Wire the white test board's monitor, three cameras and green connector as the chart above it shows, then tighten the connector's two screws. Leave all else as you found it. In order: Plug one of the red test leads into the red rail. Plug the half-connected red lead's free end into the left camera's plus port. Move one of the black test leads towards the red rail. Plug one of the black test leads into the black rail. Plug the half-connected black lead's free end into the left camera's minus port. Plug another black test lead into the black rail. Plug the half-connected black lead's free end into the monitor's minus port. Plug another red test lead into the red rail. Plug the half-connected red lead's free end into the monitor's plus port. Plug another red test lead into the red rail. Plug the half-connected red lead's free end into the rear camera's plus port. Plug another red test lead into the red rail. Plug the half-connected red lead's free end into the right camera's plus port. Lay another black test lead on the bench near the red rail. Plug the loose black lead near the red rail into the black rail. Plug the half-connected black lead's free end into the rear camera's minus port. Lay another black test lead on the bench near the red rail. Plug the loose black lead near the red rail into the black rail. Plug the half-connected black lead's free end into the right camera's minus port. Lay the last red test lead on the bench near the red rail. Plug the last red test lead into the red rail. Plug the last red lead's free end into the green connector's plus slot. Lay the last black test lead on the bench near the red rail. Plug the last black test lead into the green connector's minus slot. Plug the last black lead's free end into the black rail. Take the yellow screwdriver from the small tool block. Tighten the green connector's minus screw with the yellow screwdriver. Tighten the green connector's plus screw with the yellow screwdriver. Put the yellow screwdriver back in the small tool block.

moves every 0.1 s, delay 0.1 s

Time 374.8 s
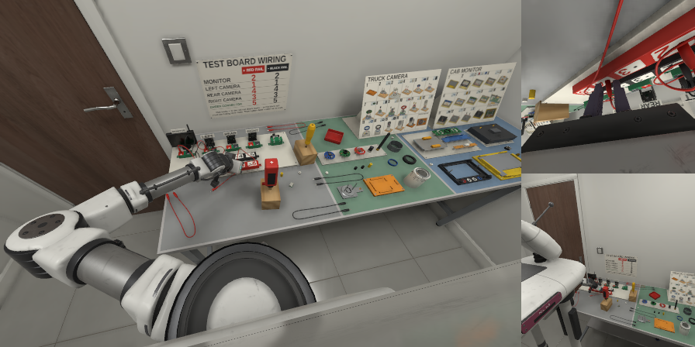C552 R476651381521575563405500532019e413581275 E489552

R494457485499500500503
R493453488496501501500
R492455491492503503500
R489470490486506506500
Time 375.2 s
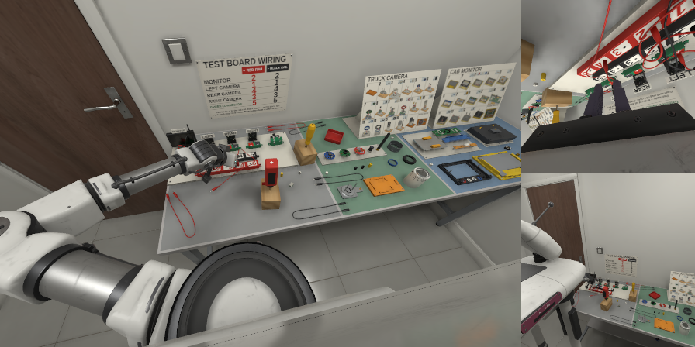C552 R473634375521576561406500533019e412565268 E489552

R487487489479509509500
R486497488476510510500e509487522
R486500487476510511500e507500525
R486503487477511513500
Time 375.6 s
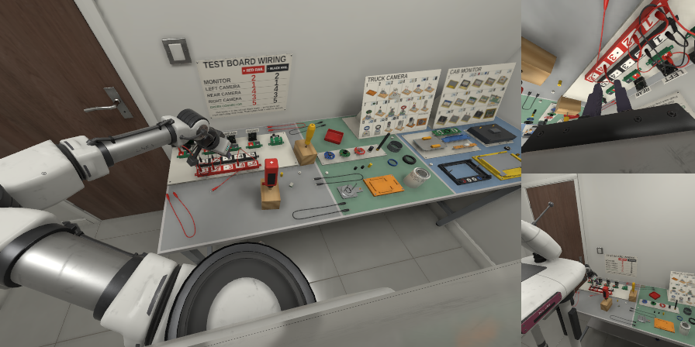C552 R468625370517592536410499544022e416550272 E489552

R486505488477511514500e512499533
R486508488478510515500e513505535
R486511488478510516500
R488514490479510517500
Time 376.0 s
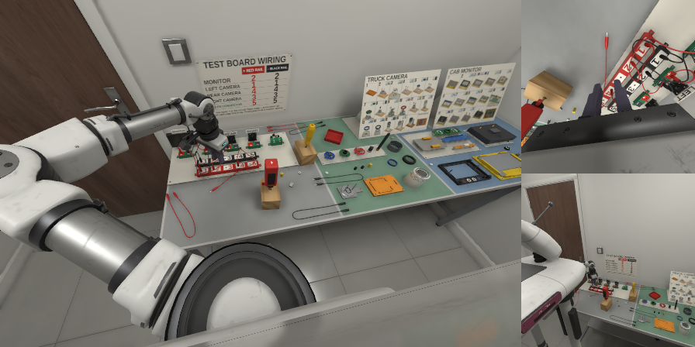C552 R462627364501600502418500558022e420550285 E489552

R491517493480510518500
R494522495480510518500
R496527497481510518500
R498532499484509517500e531517542
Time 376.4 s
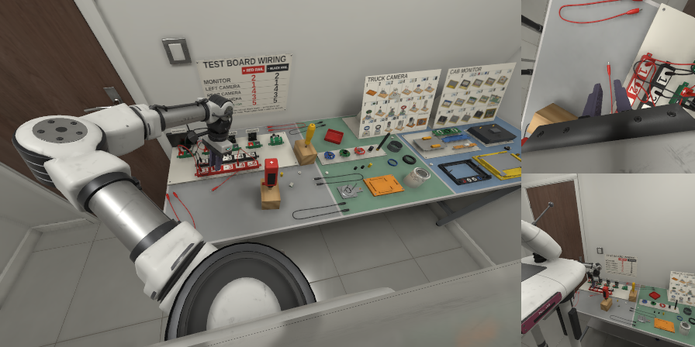C552 R459634361475593473428500569022e430551302 E489552

R499535500488508515500
R500531500493505509500
R500523500
R499512500500500501500
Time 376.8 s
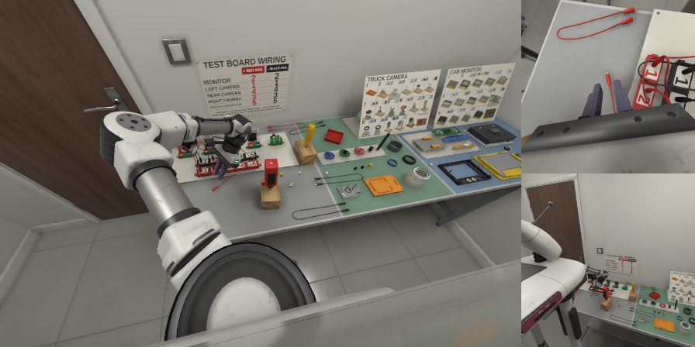C552 R458648360453579461436500577022e441561317 E489552

R500504500
hold
hold
R493508493
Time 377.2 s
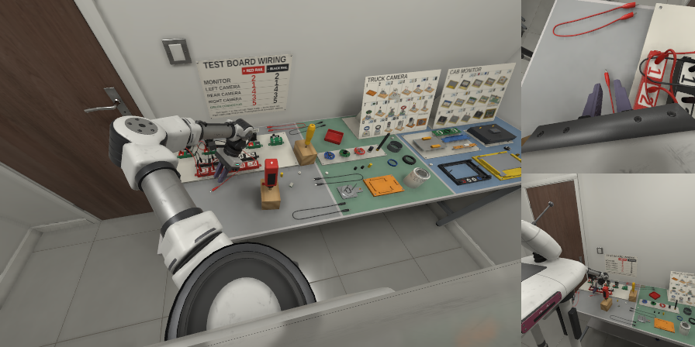C552 R458651361453579461436500577022e441563318 E489552

R487516486
R488520487500499500500e492507494
R493520492e497506498
R497514496e499506500
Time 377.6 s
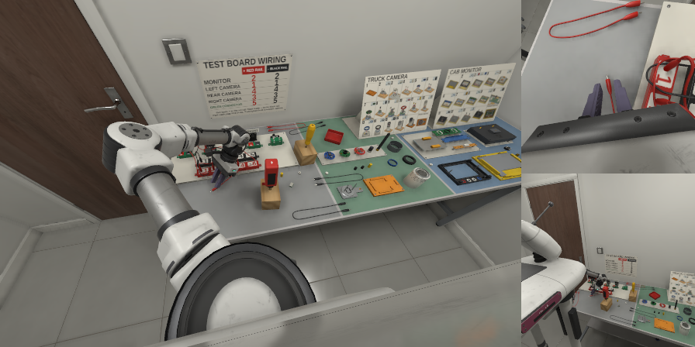C552 R454657357453579460435500576022e439565316 E489552

R499508499
R499505500
R500504500
hold
